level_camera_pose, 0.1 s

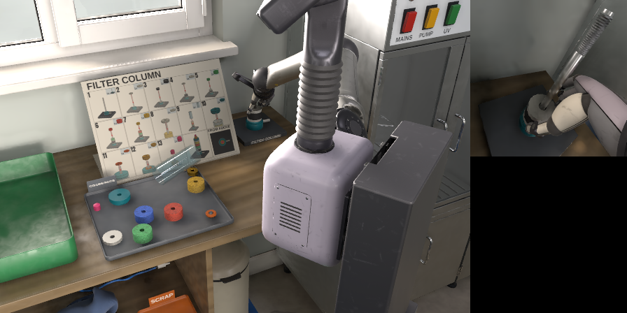R 62 721 1464, -36 90 23, 54 0 84, 40, tips 13 4 105, 13 75 105, 5 37 59, -8 34 52. Base. Camera 811, 0 53 85, 100 1 0
R515680616464590523554500584040t500500500i500500500m500500500r500500500 B500500500

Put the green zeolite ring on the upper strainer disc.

R517679615464590523554500584040i500501500m500499503r500501502
